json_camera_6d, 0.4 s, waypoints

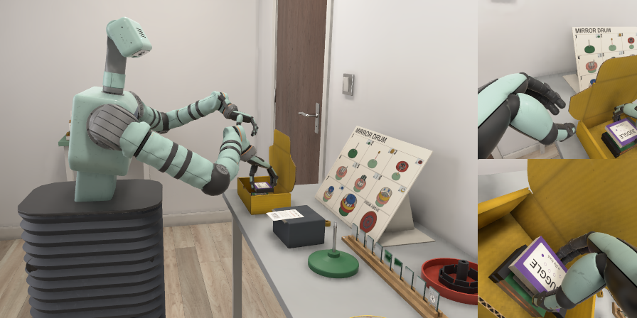R 83 95 1483, 3 99 10, 98 -5 20, 53, tips 13 7 105, 17 72 105, 4 72 105. L 35 -104 1645, 12 83 -55, -99 4 -17, 24, tips 13 -21 104, 18 -58 105, 3 -58 105. Base. Camera 515, 0 -97 -24
{"right": {"position": [0.083, 0.095, 1.483], "rotation": [-0.202, -0.089, 0.975, 0.979, -0.051, 0.198], "gripper": 0.053, "thumb": [0.013, 0.007, 0.105], "index": [0.017, 0.072, 0.105], "middle": [0.004, 0.072, 0.105]}, "left": {"position": [0.035, -0.104, 1.645], "rotation": [0.119, -0.561, -0.819, -0.985, 0.036, -0.167], "gripper": 0.024, "thumb": [0.013, -0.021, 0.104], "index": [0.018, -0.058, 0.105], "middle": [0.003, -0.058, 0.105]}, "base": [0.000, 0.000, 0.000]}

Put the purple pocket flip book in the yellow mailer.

{"right": {"position": [0.083, 0.116, 1.488], "rotation": [-0.202, -0.091, 0.975, 0.979, -0.052, 0.198], "gripper": 0.053, "thumb": [0.013, 0.006, 0.105], "index": [0.017, 0.073, 0.105], "middle": [0.004, 0.073, 0.105]}, "left": {"position": [0.035, -0.104, 1.646], "rotation": [0.119, -0.559, -0.820, -0.985, 0.036, -0.167], "gripper": 0.024, "thumb": [0.013, -0.021, 0.104], "index": [0.018, -0.058, 0.105], "middle": [0.003, -0.058, 0.105]}, "base": [0.000, 0.000, 0.000]}
